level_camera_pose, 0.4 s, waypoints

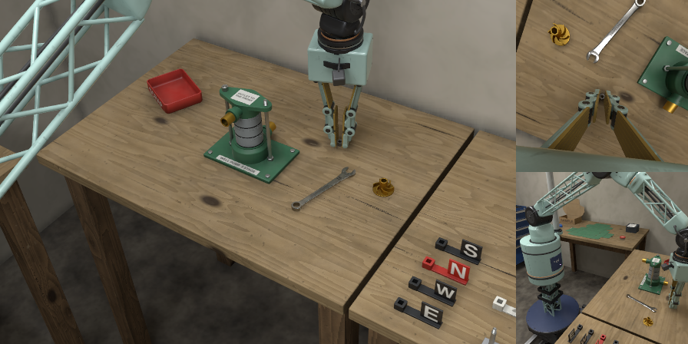R 105 971 1203, 0 100 0, -96 0 27, 12. Camera 997, -5 66 75, 100 8 0
R526743551500600500404500527012

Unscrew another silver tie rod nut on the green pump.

R526742551500600500403500526022
